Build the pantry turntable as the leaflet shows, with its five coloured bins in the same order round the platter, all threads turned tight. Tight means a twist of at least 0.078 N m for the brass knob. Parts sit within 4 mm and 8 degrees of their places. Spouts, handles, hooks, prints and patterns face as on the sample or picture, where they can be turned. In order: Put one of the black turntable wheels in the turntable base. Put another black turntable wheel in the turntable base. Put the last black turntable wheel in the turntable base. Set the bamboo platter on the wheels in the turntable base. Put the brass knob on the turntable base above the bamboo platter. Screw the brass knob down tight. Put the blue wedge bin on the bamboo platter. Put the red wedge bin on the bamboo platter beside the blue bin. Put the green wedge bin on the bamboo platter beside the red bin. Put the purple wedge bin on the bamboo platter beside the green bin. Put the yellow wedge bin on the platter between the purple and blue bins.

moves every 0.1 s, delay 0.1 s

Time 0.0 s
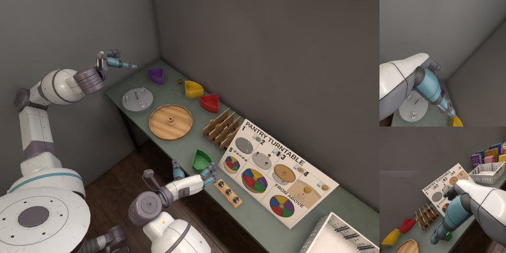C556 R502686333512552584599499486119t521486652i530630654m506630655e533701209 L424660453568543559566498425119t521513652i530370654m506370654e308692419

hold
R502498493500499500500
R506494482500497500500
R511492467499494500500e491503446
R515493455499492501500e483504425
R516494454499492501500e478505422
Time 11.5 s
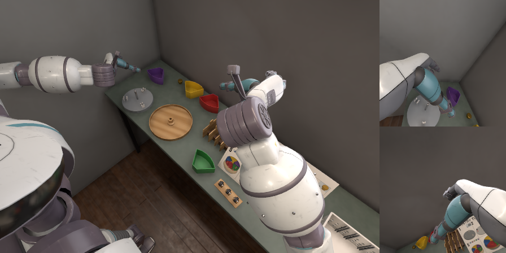C556 R542609363479554582597499525119t521486652i530630654m506630654e574659242 L421679467553564556572502431085t521514652i522371653m509446593e302635392

L506522487494508503500e497512494
L508522485494509503500e497515493
L511521484494510503500e497518493
L513522483494510502500e498518494
L515522481494511502500e500521494
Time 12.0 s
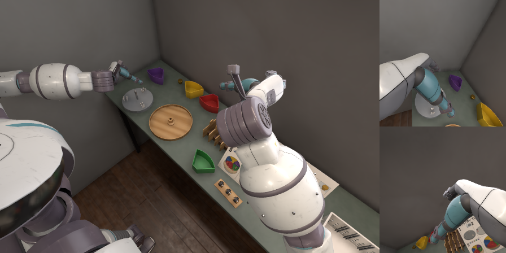C556 R541609363479554582597499525119t521486652i530630654m506630654e574659242 L426691459556572540560498420085t521514652i522371653m509446593e301643389

L517521479495512501500e501520494
L519522478495512501500e500522494
L521520477495512501500e502524495
L524518475496513500500e504523496
L526519474496514500500e504522497
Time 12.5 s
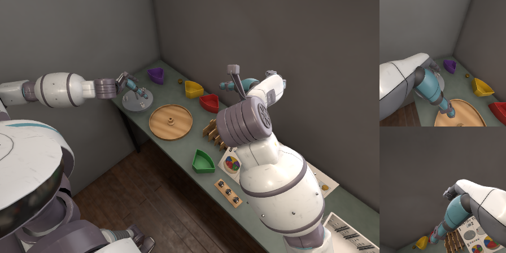C556 R541609363479554582597499525119t521486652i530630654m506630654e574659242 L436703446561577521542492409085t521514652i522371653m509446593e303654387

L528516473496514499500e507522498
L529514471496514499500e508522499
L530512469497515498500e509521499
L531511468498515498500e512520501
L532508468498515498500e512519502
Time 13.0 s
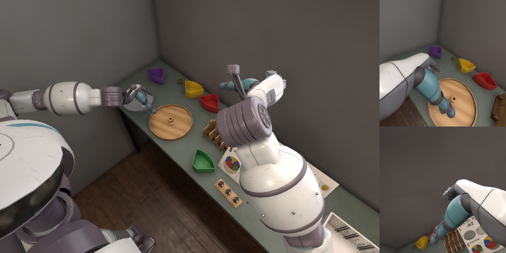C556 R541609363479554582597499525119t521486652i530630654m506630654e574659242 L452711429564577499516486402085t521514652i522371653m509446593e308665387

L532506468498515497500e513517503
L532505467499515497500
L531504467500515497500
L530500468500515496500e515512505
L529500467500515496500e515509507
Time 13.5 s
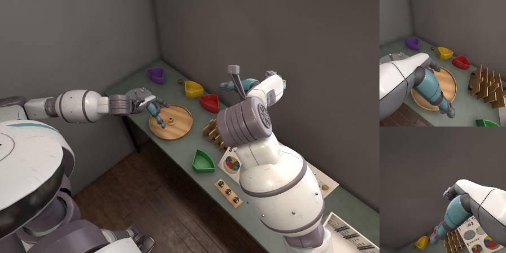C556 R542609363479554582597499525119t521486652i530630654m506630654e574659242 L470713410565574481488485402085t521514652i522371653m509446593e317675389

L528499467500514497500e516511507
L526498468501513497500e516511506
L525495469501513496500e515509506
L522496470501513496500e515508506
L521496471501512496500e515507506
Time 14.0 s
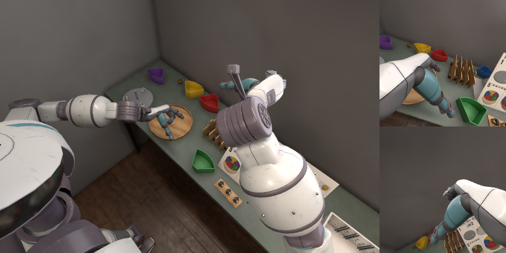C556 R542609363479554582597499525119t521486652i530630654m506630654e574659242 L484712392562570466462488408085t521514652i522371653m509446593e326682393

L519495473501511496500e514506506
L517494474502511497500e514505506
L515496475502510497500e513504505
L514493478502509497500e512503505
L512495480501508497500e511502505
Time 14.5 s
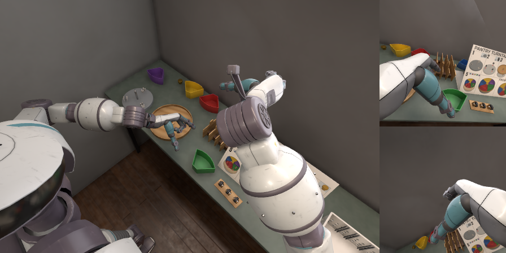C556 R541608363479554582597499525119t521486652i530630654m506630654e574659242 L494709377558568456444495417085t521514652i522371653m509446593e334684396

L510497482501507497500e510503505
L509496485501506498500e509502504
L507497487501505498500e508501503
L506496490501504498500
L503499491500503499500
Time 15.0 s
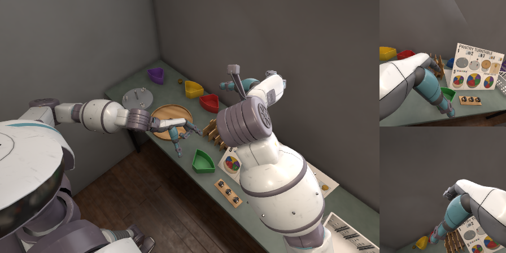C556 R542608363479554582597499525119t521486652i530630654m506630654e574659242 L498707368556567451435499424085t521514652i522371653m509446593e339686398

L503497494500502499500
L502499497
L501501499500501500500
hold
hold
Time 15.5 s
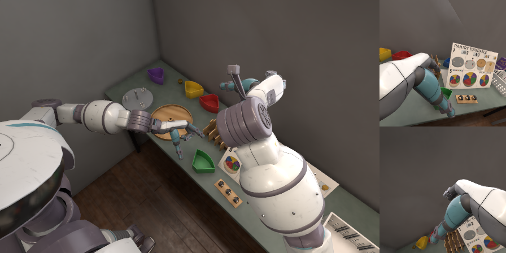C556 R541609363479554582597499526119t521486652i530630654m506630654e574659242 L500706365555567450432500426085t521514652i522371653m509446593e340686398

hold
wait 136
L509502493501501501500t500499500i500507502
L519505485502502502500t500496501i500511502
L530510477503503502500t500493501i500513501e540528497
L537514473503504503500t500491501i500512500
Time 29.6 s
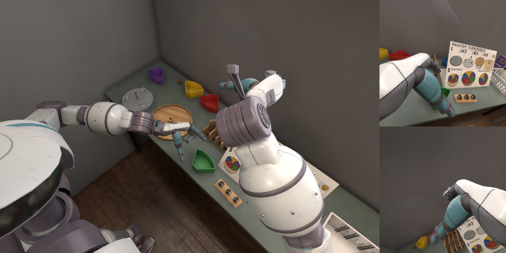C556 R541609363479554582597499525119t521486652i530630654m506630654e574659242 L505708361553569450431500428078t522511652i522380655m509446593e350694397

L539517471503504504500t500489501i500511500
L537521472504504503500t500489500i500510500
L534526474504504503500t500489500i500511500
L530531476503504503500t500489500i500511500e537520487
L525537481504504503500t500489500i500511500e528516488
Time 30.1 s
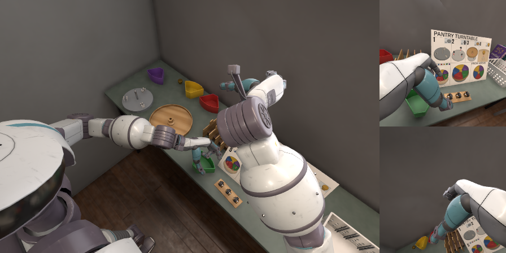C556 R542609363479554582597499525119t521486652i530630654m506630654e574659242 L524720346544575450425500433052t522494653i522397654m509446593e376709391

L519540486504503503500t500489500i500505500e519514488
L511535492503502502500t500490500i500505500e510510490
L504524497502502501500t500490500
L500513499t500494499i501510499m500500499
Lt500501500i500501500m499500500
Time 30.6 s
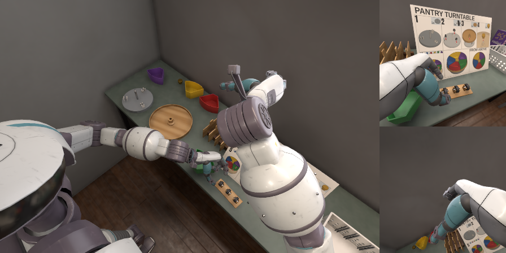C556 R542609363479554582597499525119t521486652i530630654m506630654e574659242 L531738341538579452422500438032t522479653i522407654m509446593e381713387

Lt500501500
Lt500499500m500500501
hold
hold
hold
hold
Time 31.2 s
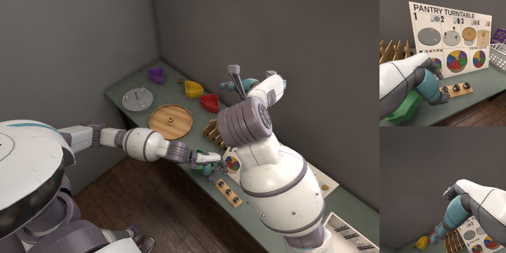C556 R541609363479554582597499526119t521486652i530630654m506630654e574659242 L531738341539579452422500437030t522477653i522408654m509446593e381713387

hold
L503508499
L506516498499499500500
L506518497
L505516497t500498500i500501500
L503513496t499495500i500504500
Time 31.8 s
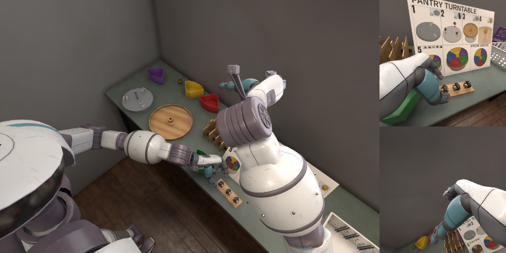C556 R542609363479554582597499525119t521486652i530630654m506630654e574659242 L533744340539578452422499437030t522477653i522408654m509446593e382716383

L502511497
L501507498t499496500i500504500
L501504499t500497500i500504500
Lt500497500i500504500
Lt500497500i500504500
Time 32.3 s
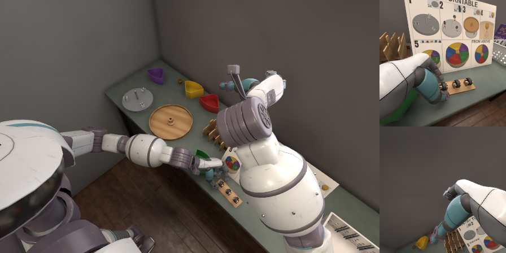C556 R541609363479554582597499526119t521486652i530630654m506630654e574659242 L534748339539578452422500437021t521471653i522413655m509446593e382718382

Lt500496500i500504500
Lt500496500i500504500
Lt500496500i500504500
Lt500496500i500504500
Lt500496500i500504500
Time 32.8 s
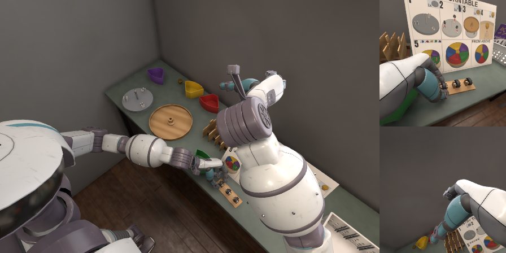C556 R541609363479554582597499526119t521486652i530630654m506630654e574659242 L534748339539578452423500437013t521466653i523419655m509446593e382718382

Lt500501500i500502500
Lt501495499i501505499m500500499
Lt501488497i502512497m500500496
Lt502482495i503516495
Lm500500496
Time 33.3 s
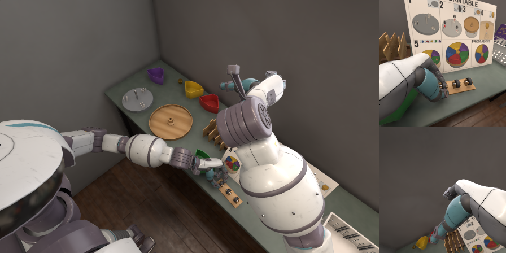C556 R541609363479554582597499526119t521486652i530630654m506630654e574659242 L534748339539578452423500437010t521464653i524422655m509446591e382718382

L500499500t501482496i502517495m500500496
L500492500m500500496
L499483501t502483495m500500496e502494507
L491473508500498500500m500500496e494491510
L482467516499495499500e483489511
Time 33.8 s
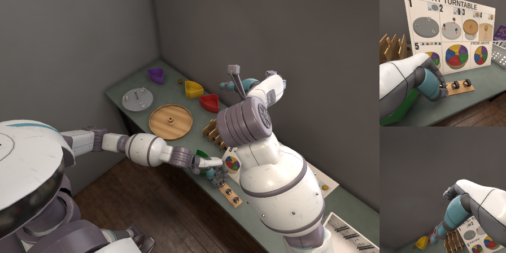C556 R542609363479554582597499526119t521486652i530630654m506630654e574659242 L534743339539578452423500436009t521463653i523422655m509446585e382716384

L473469524498493498500m500500496e471487512
L468473529498493498500
L465479533498493498500
L464483535498493498500m500499498
L463488536498493498500e453474511
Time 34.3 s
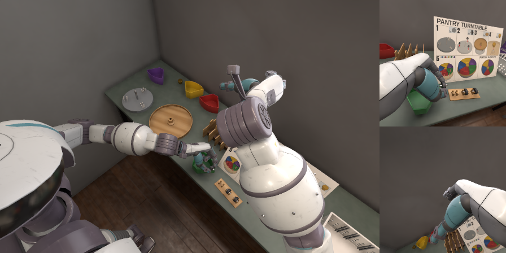C556 R541609363479554582597499526119t521486652i530630654m506630654e574659242 L518728354548576455432500427009t521463653i523422655m509446580e361707390

L462490537498493498500e452470511
L461491537498493498500e452468507
L461492537498493498500e453466505
L462494537498493498500e454463503
L461496536498493498500e456461502
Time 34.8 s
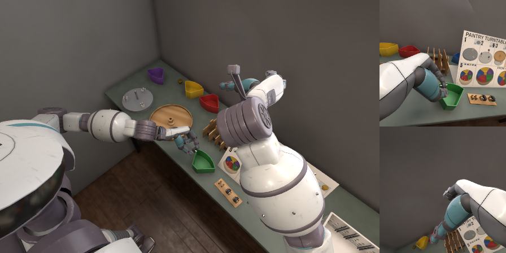C556 R541609363479554582597499526119t521486652i530630654m506630654e574659242 L497723375556572460442500419010t521463653i523422655m509445579e335689394

L461495537499493498500e457458501
L461498537499493498500e461457499
L462497537499492498500e464456498
L462499536499492498500e468455498
L467500531499494498500e476456501
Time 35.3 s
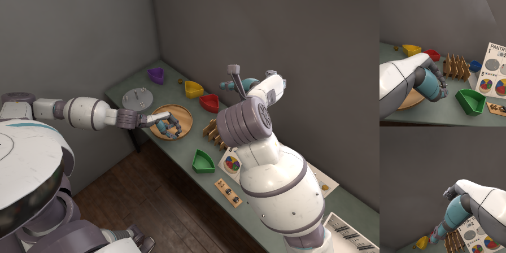C556 R541609363479554582597499526119t521486652i530630654m506630654e574659242 L477721395564569466454499411010t521463653i523422655m509445579e314665393

L473499526500495498500e483462501
L476500524500495499500
L478500521499496499500
L481500517499496499500
L483500515500496499500
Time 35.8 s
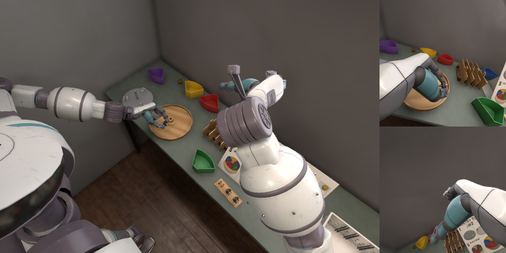C556 R542609363479554582597499526119t521486652i530630654m506630654e574659242 L463720408569566471461499408010t521463653i523422655m509445579e307647393

L484500515500497499500
L483501516500497499500
L479501520500496499500e485505482
L474502524500495498500t504484496e479514473
L469502527499494498500e477515469
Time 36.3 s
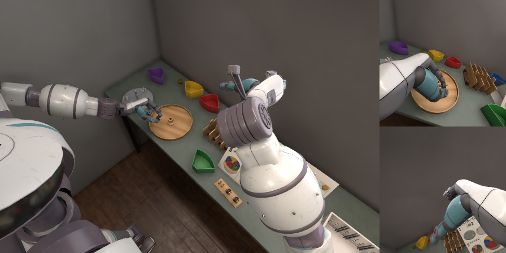C556 R542609363479554582597499526119t521486652i530630654m506630654e574659242 L453720418572565475468500405010t521463653i523422655m509445579e299646385

L465503531499494498500
L463501535500493497500
L460506536500493498500
L461505536500492498500
L462505536499492497500
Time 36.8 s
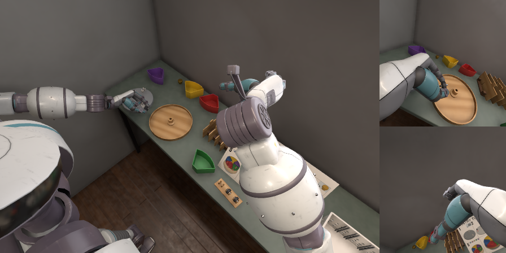C556 R541609363479554582597499526119t521486652i530630654m506630654e574659242 L434722437577561483479500402010t522464653i523422655m509445579e290648373

L462507536499492497500
L462507536500493498500
L462509535500493498500t501483495
L462511535500492497500
L463515534500492497500
